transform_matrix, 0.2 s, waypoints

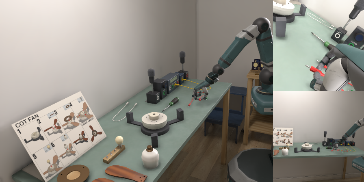R 496 145 48, 2 27 -96, 100 -9 -1, 0, tips 18 35 106, 19 55 108, 6 44 63. Base. Camera 463 1680 746, 27 -89 -37, -96 -25 -10
matrix: 0.087 0.996 0.017 0.496 0.959 -0.088 0.271 0.145 0.271 -0.007 -0.962 0.048; gripper: 0.000; thumb: 0.018 0.035 0.106; index: 0.019 0.055 0.108; middle: 0.006 0.044 0.063
base: 0.000 0.000 0.000

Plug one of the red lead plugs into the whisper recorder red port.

matrix: 0.251 0.968 0.013 0.506 0.917 -0.243 0.317 0.111 0.310 -0.067 -0.948 0.119; thumb: 0.018 0.041 0.103; index: 0.020 0.048 0.104
